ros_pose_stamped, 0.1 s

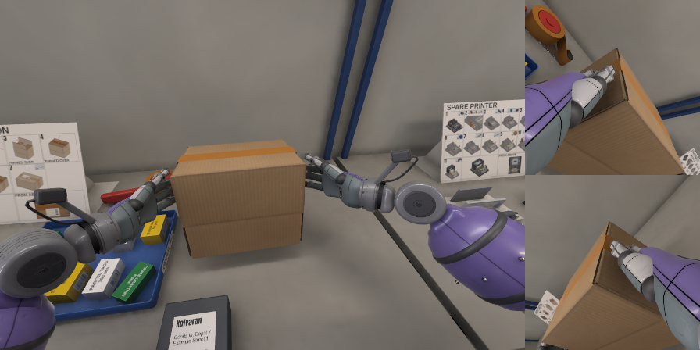R 506 -128 232, 9 99 -6, 93 -11 -36, 30, tips 55 104 74, 26 143 97, 4 155 100, -18 145 98. L 496 88 232, 20 -98 -6, -91 -21 36, 31, tips 55 -104 75, 27 -143 97, 5 -155 100, -17 -145 97. Base. Head -8 37. Camera 171 -12 512, 79 -11 -60, -14 -99 0
right_pose: {position: {x: 0.5062, y: -0.1277, z: 0.2315}, orientation: {x: -0.617, y: -0.383, z: -0.416, w: 0.547}}
right_gripper: {position: 0.0302}
right_thumb: {thumb_x: 0.0551, thumb_y: 0.1037, thumb_z: 0.0743}
right_index: {index_x: 0.0264, index_y: 0.1429, index_z: 0.0974}
right_middle: {middle_x: 0.0040, middle_y: 0.1549, middle_z: 0.0998}
right_ring: {ring_x: -0.0178, ring_y: 0.1449, ring_z: 0.0978}
left_pose: {position: {x: 0.4963, y: 0.0875, z: 0.2315}, orientation: {x: 0.638, y: -0.348, z: 0.446, w: 0.523}}
left_gripper: {position: 0.0305}
left_thumb: {thumb_x: 0.0554, thumb_y: -0.1036, thumb_z: 0.0745}
left_index: {index_x: 0.0268, index_y: -0.1432, index_z: 0.0969}
left_middle: {middle_x: 0.0045, middle_y: -0.1550, middle_z: 0.1000}
left_ring: {ring_x: -0.0175, ring_y: -0.1452, ring_z: 0.0972}
base: {forward: 0.0000, left: 0.0000, turn_left: 0.000}
head: {pan: -0.139, tilt: 0.645}

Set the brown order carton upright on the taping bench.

right_pose: {position: {x: 0.5119, y: -0.1223, z: 0.2578}, orientation: {x: -0.653, y: -0.330, z: -0.352, w: 0.583}}
right_gripper: {position: 0.0149}
right_thumb: {thumb_x: 0.0552, thumb_y: 0.1037, thumb_z: 0.0742}
right_index: {index_x: 0.0266, index_y: 0.1412, index_z: 0.0996}
right_middle: {middle_x: 0.0050, middle_y: 0.1472, middle_z: 0.1086}
right_ring: {ring_x: -0.0169, ring_y: 0.1428, ring_z: 0.0999}
left_pose: {position: {x: 0.5031, y: 0.0854, z: 0.2578}, orientation: {x: 0.668, y: -0.301, z: 0.377, w: 0.567}}
left_gripper: {position: 0.0264}
left_index: {index_x: 0.0268, index_y: -0.1420, index_z: 0.0982}
left_middle: {middle_x: 0.0052, middle_y: -0.1484, middle_z: 0.1075}
left_ring: {ring_x: -0.0169, ring_y: -0.1432, ring_z: 0.0995}
base: {forward: 0.0001, left: 0.0002, turn_left: 0.000}
